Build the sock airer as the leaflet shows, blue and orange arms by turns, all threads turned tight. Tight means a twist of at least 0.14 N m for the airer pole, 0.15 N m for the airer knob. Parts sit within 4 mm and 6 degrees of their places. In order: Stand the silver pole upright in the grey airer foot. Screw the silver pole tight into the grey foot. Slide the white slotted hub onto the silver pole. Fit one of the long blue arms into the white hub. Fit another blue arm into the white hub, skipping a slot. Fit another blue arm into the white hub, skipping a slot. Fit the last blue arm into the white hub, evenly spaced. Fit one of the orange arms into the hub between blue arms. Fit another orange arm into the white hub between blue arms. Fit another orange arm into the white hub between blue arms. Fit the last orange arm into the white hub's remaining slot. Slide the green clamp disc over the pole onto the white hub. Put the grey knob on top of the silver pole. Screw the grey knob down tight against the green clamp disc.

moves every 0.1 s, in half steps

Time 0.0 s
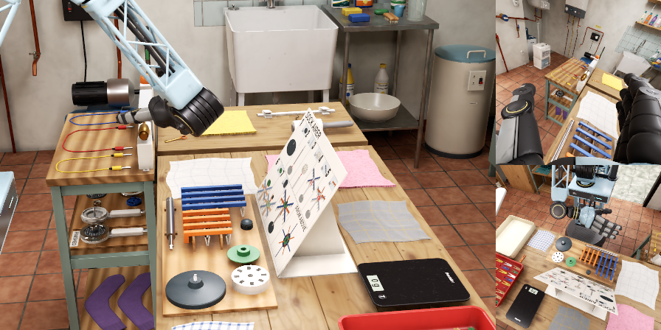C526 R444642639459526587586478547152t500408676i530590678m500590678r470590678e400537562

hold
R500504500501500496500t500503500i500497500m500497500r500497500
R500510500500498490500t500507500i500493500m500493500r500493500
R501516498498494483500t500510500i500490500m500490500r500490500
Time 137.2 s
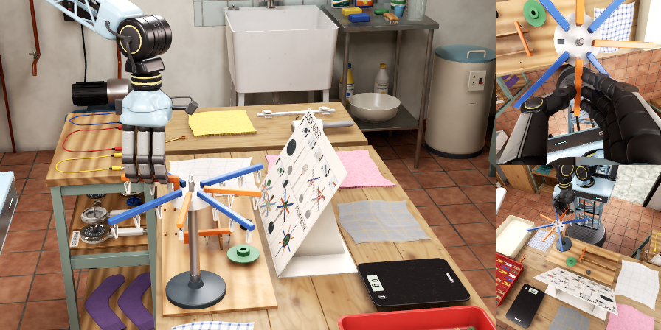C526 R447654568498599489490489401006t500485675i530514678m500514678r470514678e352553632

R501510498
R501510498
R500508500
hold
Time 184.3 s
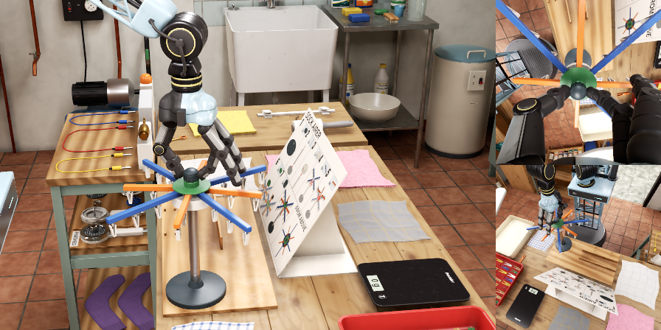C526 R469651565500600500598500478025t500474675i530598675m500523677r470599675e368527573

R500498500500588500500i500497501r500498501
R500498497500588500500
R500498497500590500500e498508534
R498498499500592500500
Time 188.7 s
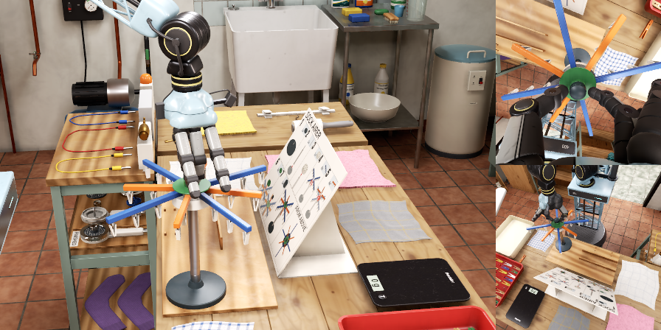C526 R469652565500600500545500411035t500469676i530624657m500528677r470622659e368530586

R500498500500406500500
R500500500500406500500
R500500500502408501500
R500500500502410501500e501494473
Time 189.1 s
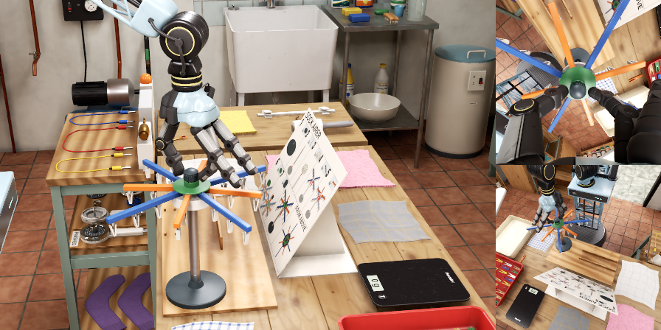C526 R469651565500600500592500461035t500469676i530624657m500528677r470622659e368527576

R500500500500412500500
R499500502501412498500
R500500500500412500500
R500500500500414500500
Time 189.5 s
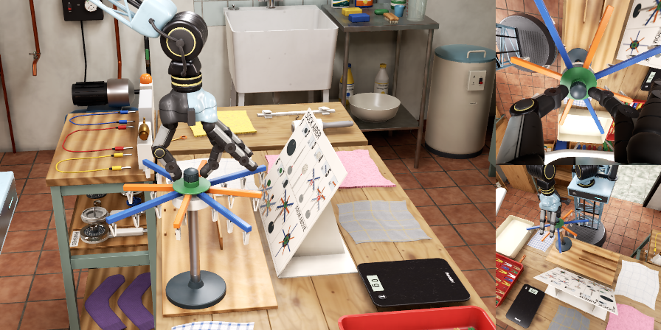C526 R469651565500600500596500527035t500469676i530624657m500528677r470622659e368526571

R500500500500416500500e500498490
R498500499500416500500
R499502502500426500500
R500500500500440500500
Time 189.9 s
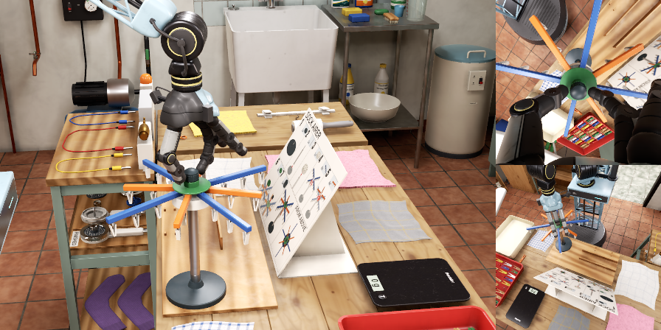C526 R469651565500600500564500577035t500469676i530624657m500528677r470622659e368526568

R500500500500464500500
hold
R500500500
hold
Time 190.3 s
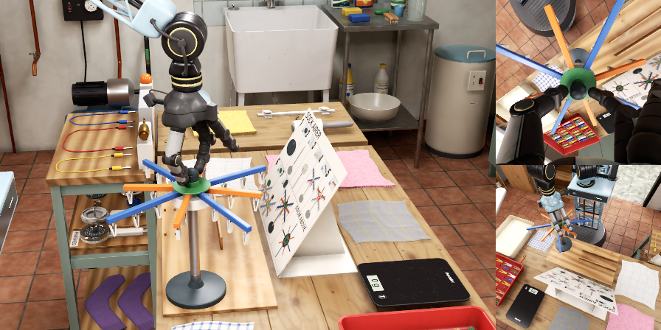C526 R469651565500600500551500586035t500469676i530624657m500528677r470622659e368526567

Rr500502498
Rt500504500m500497500
R498500499t500507500m500493500
Rt500510500m500490500r500503497
Rt500502499m500497499r500503497
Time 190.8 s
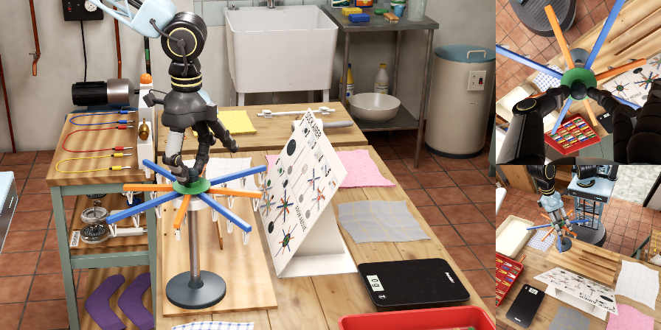C526 R469651565500600500551500586027t500474676i530624657m500525678r470621660e368526567

Rt500505498i500496503m500490497r500500499
Rt500509496i500493506m500483493r500496503
Rt500511496i500493506m500481493r500494505
Rt500513496i500492506m500480493r500494504
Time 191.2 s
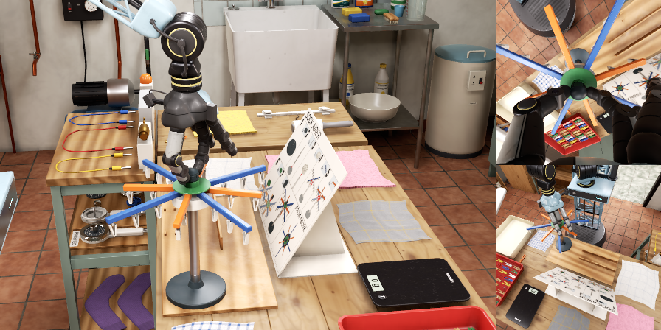C526 R469651565500600500551500586025t500475675i530619662m500523677r470614666e368526567

R500498500500516500500i500492506r500496503
R500498500500540500500i500492506r500496503
R501498498500562500500i500492505r500494504
R501498498500576500500i500492505r500497502
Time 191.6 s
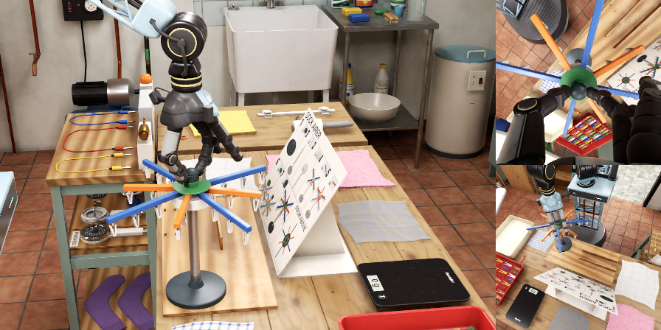C526 R469651565500600500572500570025t500475675i530610669m500523677r470609669e368526568

R501498498500584500500i500493504
R501498498500586500500i500493504r500499500
R500498497500588500500
R500498497500588500500i500495503r500498501
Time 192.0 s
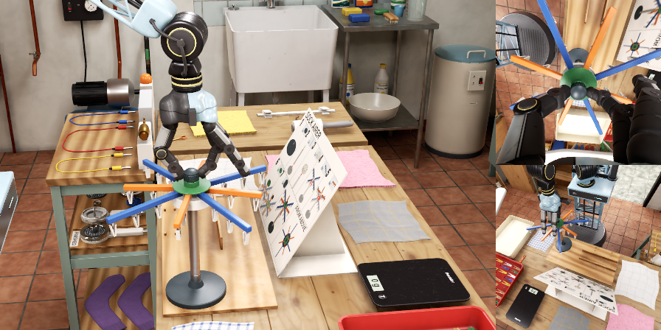C526 R469651565500600500599500513025t500475675i530601674m500523677r470606671e368526571

R500498497500588500500i500496502r500495503e500504523
R500498497500588500500
R500498500500588500500
R500498497500590500500
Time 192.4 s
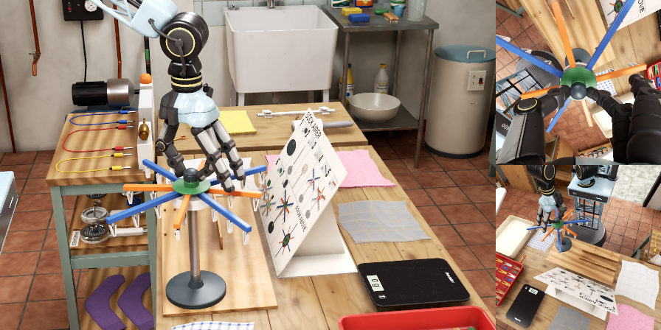C526 R469652565500600500586500449025t500475675i530597676m500523677r470602674e368527575

R500498497500590500500i500499500e498508534
R500498497500590500500
R498498499500594500500
R498498496500596500500i500498501r500499500
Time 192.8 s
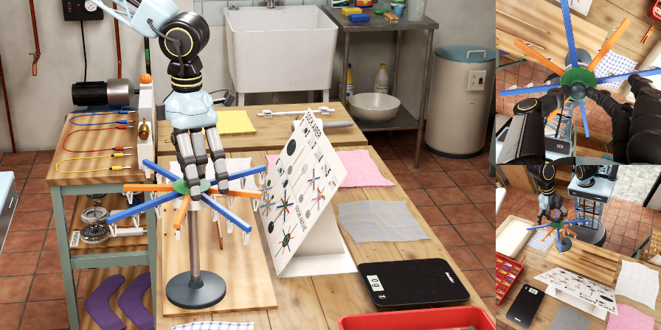C526 R469652565500600501534501406025t500475676i530596676m500523677r470601674e368529583

R498498496500596500500e500520561
R498498499500598500500
R500498500500602500500i500499500m500482493r500497501
R498498499499604502500
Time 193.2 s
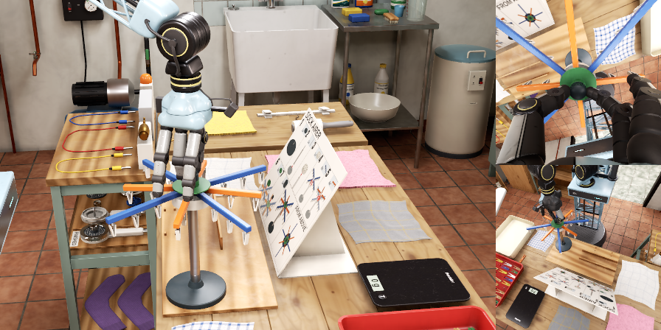C526 R468652565500600501462501407025t500474676i530594677m500523677r470600674e369534597

R498498499499606502500r500496502
R498500499500606500500
R498498499500604500500
R498498499500602500500
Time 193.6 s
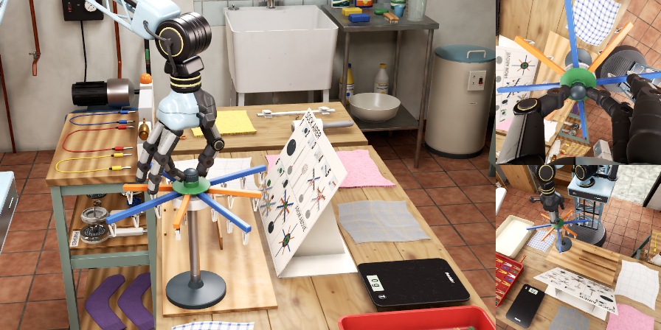C526 R468652565500600501408500462025t500474676i530594676m500523677r470596676e371545616

R500500500500600500500
R498500499500600500500
R498500499500594500500
R500498500500576500500
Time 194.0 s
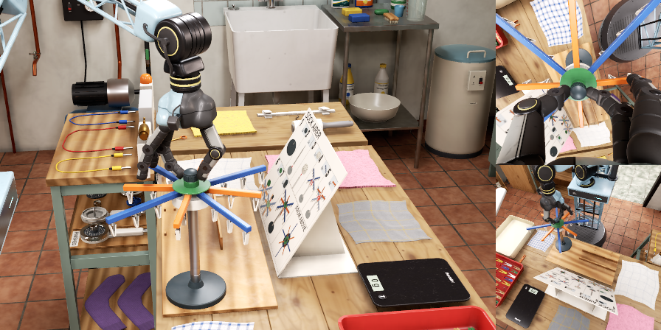C526 R468652565501600500406501534025t500474676i530594676m500523677r470596676e376559632

R498498499502550501500
R498500499502524501500
hold
hold
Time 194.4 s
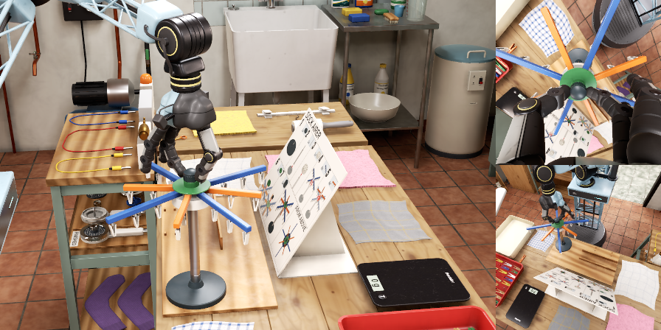C526 R468652565500600500417500555025t500474676i530594676m500523677r470596676e378563636

Rt500511496m500484494r500499500e506516512
Rt500505499m500493498e511526519
Rt500499500m500501500r500501500e511526519
R498498499500496500500r500501500e509520515
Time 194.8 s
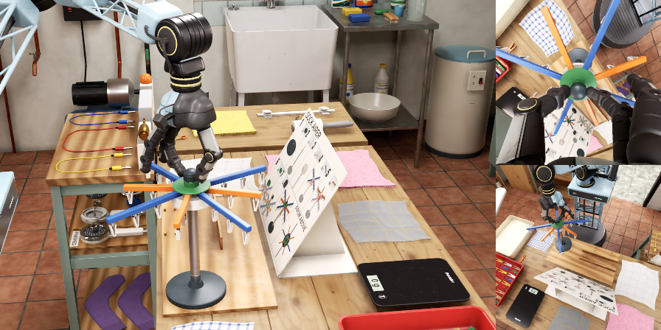C526 R468652565500600500416500555026t500474676i530594676m500524678r470595676e380567639

R500500500500478500500t500499500
R500500500500456500500t500499500m500501500
R500498497500430500500t500498500m500502500
R500498497499412502500t500496500m500503500
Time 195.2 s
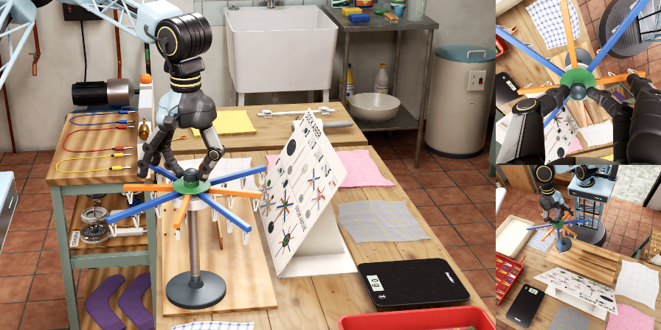C526 R468652565500600500404500526030t500472676i530594676m500525678r470596676e378563635

R500498500499404502500
R500498500500402500500t500498500i500509496m500502500r500508496
R500498497500400500500i500517491r500516491
R500500497500396500500i500517491m500501500r500517490
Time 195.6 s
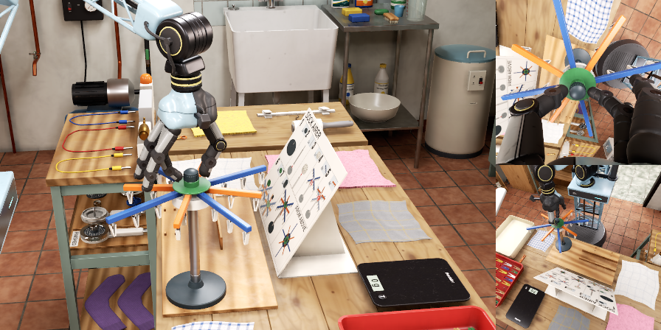C526 R468652565499600500411499455035t500469676i530602673m500528678r470603673e373548620

R501500498500394500500i500516490m500501500r500515490
R500498500500396500500i500515489r500512491
R500498500501396498500i500512491r500510491
R500500500501396498500r500508493
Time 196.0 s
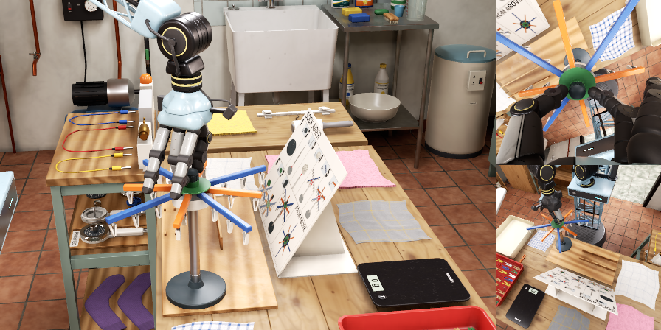C526 R468652565499600500470500405036t500469676i530621660m500528678r470619662e369536601

R501500498500396500500i500503497e491466424
R500498500500398500500i500502498
R502500501500402500500i500503497
R500500500500404500500i500505496e498482448
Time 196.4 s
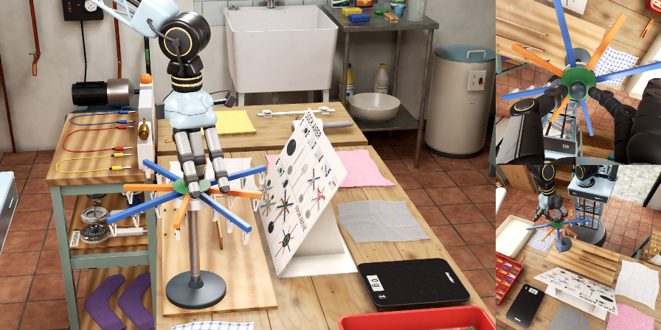C526 R469652565499600500544500410036t500469676i530622660m500528678r470624657e368530585

R500500500500406500500
R499500502500408500500i500503497
R500500500500408500500i500500499
R500500500500410500500e500494474
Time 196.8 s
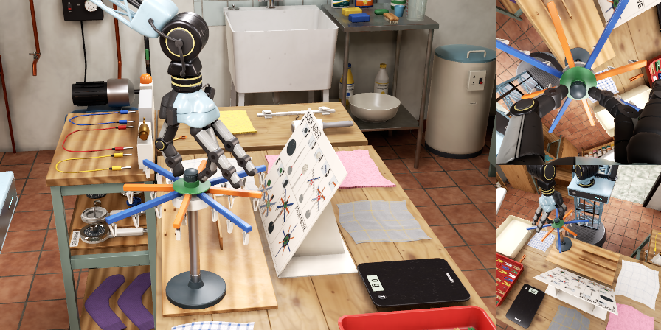C526 R469652565500600500592500461036t500469676i530625657m500529678r470624657e368527576

R502500501500412500500
R500500500500414500500i500501500
R500500500500414500500i500500501
R500500500502412501500i500500501
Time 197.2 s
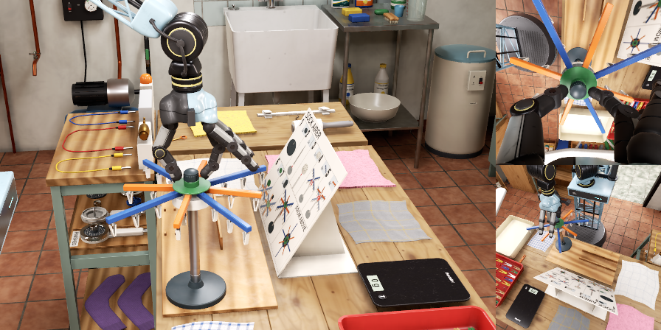C526 R469652565500600500597500525036t500469676i530626656m500528678r470624657e368526571

R500500500500412500500e500498487
R498500499500414500500
R497500500500426500500
R500500500500442500500
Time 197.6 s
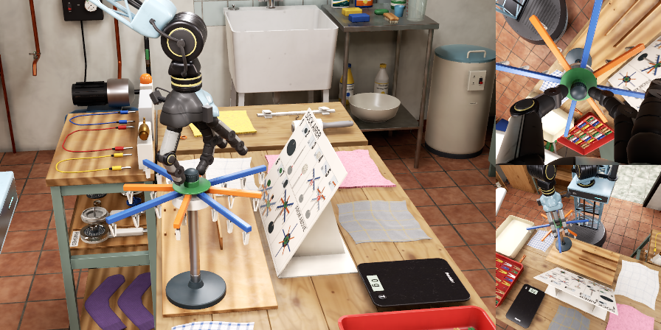C526 R469652565500600500564500577036t500469676i530623658m500528678r470624657e368526568

R500500500500466500500
hold
hold
hold
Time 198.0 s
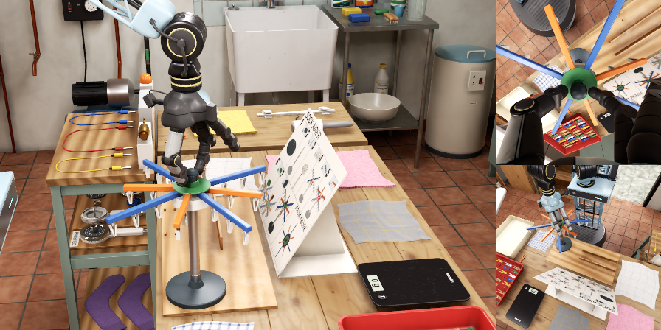C526 R469652565500600500552500586036t500469676i530623658m500528678r470624657e368526567

Rt500504500m500497500
R502500501t500506500m500496500
Rm500496500
R500500500t500506500m500496500
Rt500500499m500496500
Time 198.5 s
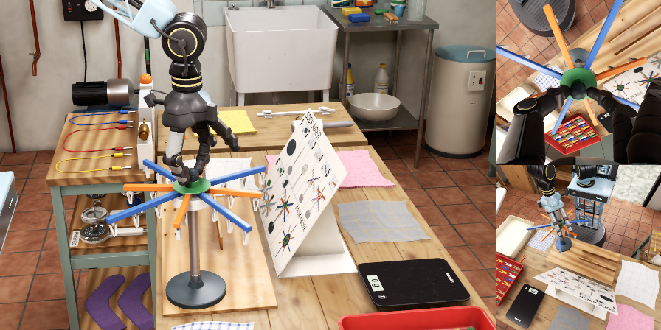C526 R469652565500600500552500585028t500473676i530623658m500525678r470624657e368526567

Rt500505498m500494498
Rt500515495i500498502m500479492r500495504
Rt500525490i500494505m500466484r500493506
Rt500527488i500491507m500462481r500492506
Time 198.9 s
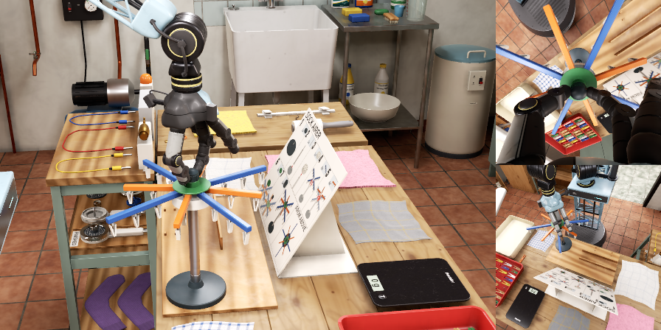C526 R469652565500600500552500585024t500476676i530620661m500523677r470620661e368526567

R500498500500504500500i500491507r500492506
R500498500500522500500t500526489i500492506r500492506
R500498500502544501500i500492505m500462481r500492505
R502498501500566500500i500492505r500492505
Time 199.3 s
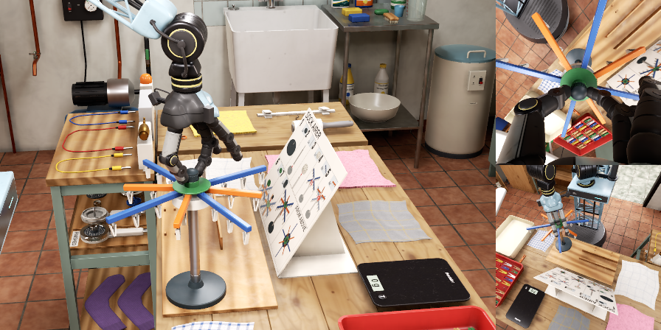C526 R469652565500600501570500572023t500476675i530609669m500523677r470610668e369526568

R503498500499580502500i500493505r500492505
R501498498500586500500i500492505r500492505
R501500498500588500500i500495503r500492505
R501498498500588500500i500500499r500491504
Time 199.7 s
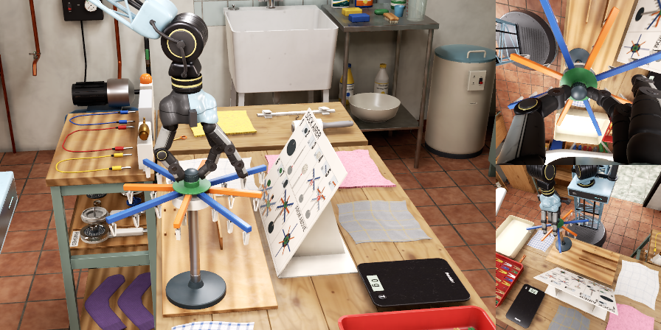C526 R469652565500600500599500515023t500476675i530601674m500523677r470601674e369526570

R501500498500586500500i500500499r500493503
R501500498500586500500i500498501r500495502e499504524
R501500498500588500500i500494503
R501500498499590502500
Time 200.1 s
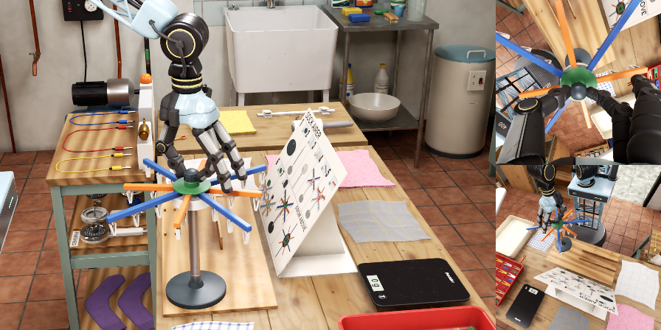C526 R469652565500600500588501452023t500476675i530599675m500523677r470595676e369527575

R500500497500592500500
R500500497500592500500e499510537
R500500497500594500500i500497501
R501500498499596502500
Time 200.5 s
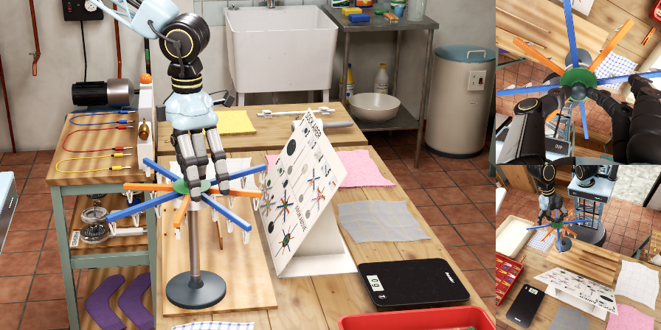C526 R469652565500600501545501411023t500476675i530597676m500523677r470595676e368529582

R500500497499598502500
R500500497498600499500e501522567
R498500496498602499500
R498500496500604500500
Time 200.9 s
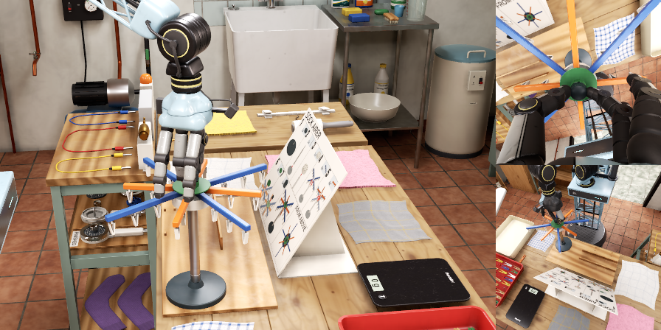C526 R468652565500600500463500407023t500476675i530594676m500522677r470595676e369534596

R500502497500606500500
R498502499500606500500e514554592
R498502499500606500500
R498502499500596500500
